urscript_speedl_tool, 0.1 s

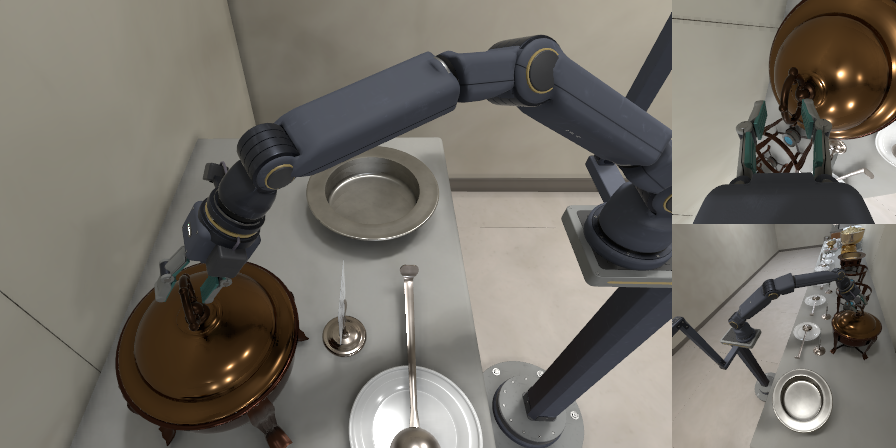R -209 450 283, -58 80 -14, 75 60 29, 46. Camera 773, -4 76 65, 100 5 0

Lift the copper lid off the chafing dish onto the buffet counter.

speedl(in_tool([0.001, 0.003, 0.051, -0.02, 0.00, 0.00]), a=5)
rq_move(176)
